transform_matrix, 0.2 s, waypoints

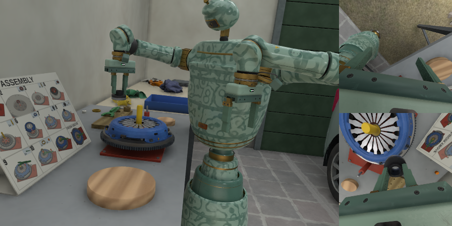R 515 -132 210, 1 1 -100, 100 -2 1, 33. L 374 363 191, 1 1 -100, 100 3 1, 110. Base. Camera 995 839 386, -59 -77 -23, -80 59 9
right matrix: 0.019 1.000 0.007 0.515 1.000 -0.019 0.006 -0.132 0.006 0.006 -1.000 0.210; gripper: 0.033
left matrix: -0.032 0.999 0.006 0.374 0.999 0.032 0.009 0.363 0.008 0.006 -1.000 0.191; gripper: 0.110
base: 0.000 0.000 0.000

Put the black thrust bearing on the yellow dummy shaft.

right matrix: 0.023 1.000 0.010 0.495 1.000 -0.023 0.014 -0.083 0.015 0.010 -1.000 0.226; gripper: 0.000
left matrix: -0.027 1.000 0.010 0.373 1.000 0.027 0.003 0.363 0.003 0.010 -1.000 0.192
